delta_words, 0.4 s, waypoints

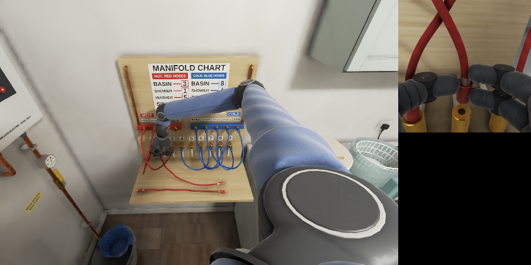R -243 817 851, -18 96 22, -98 -17 -5, 9, tips 0 -17 159, 15 13 160, -15 16 161. Base. Head -48 37. Camera 977, 0 60 80, 100 0 0

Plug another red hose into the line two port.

R left 1 away 1 tipaway 0 close 9t500511494i500491495m500490495 B500500500 E502500
